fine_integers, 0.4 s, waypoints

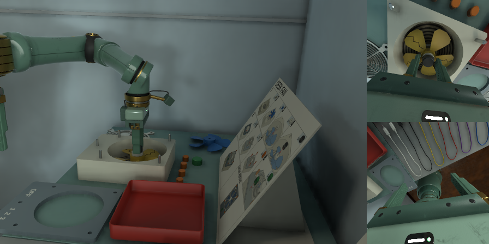R 441 -87 1014, 0 0 -100, 0 -100 0, 110. L 439 397 849, 0 0 -100, 33 -94 0, 38. Base. Camera 861 -351 1205, -34 89 -31, 93 37 3
44060,-8665,101375,31413,4,-33,11000,43912,39722,84867,30952,5233,-15,3833,0,0,0

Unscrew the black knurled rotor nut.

44052,-8664,101397,31414,5,-16,11000,44064,39603,84827,29885,-9603,-50,3833,2,-7,0
